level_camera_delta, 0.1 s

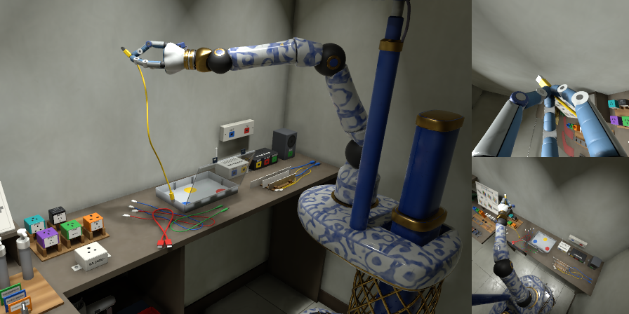R -285 189 1269, -99 3 10, 1 98 -19, 0, tips 0 -6 147, 7 4 148, -8 3 148. Base. Camera 1556, 2 36 93, 100 -5 0

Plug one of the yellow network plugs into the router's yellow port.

R500500500500500500501t500506496i489494493m512494493 B500500500
